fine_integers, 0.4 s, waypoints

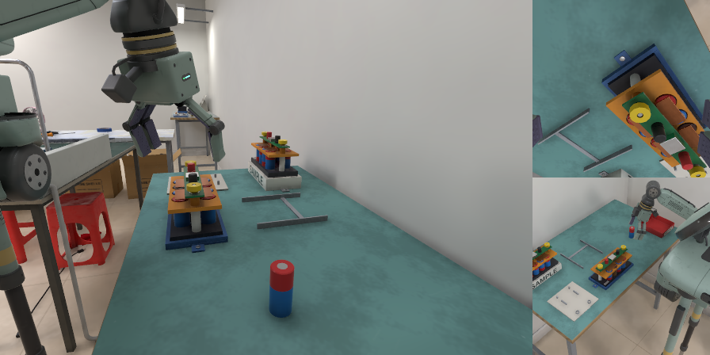R 548 -157 191, 19 25 -95, -79 61 0, 120. Camera 550 -599 284, 29 91 -29, 96 -29 2
54815,-15707,19051,-12514,25641,2029,11998

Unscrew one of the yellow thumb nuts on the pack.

55182,-14519,18859,-3439,29529,391,7092
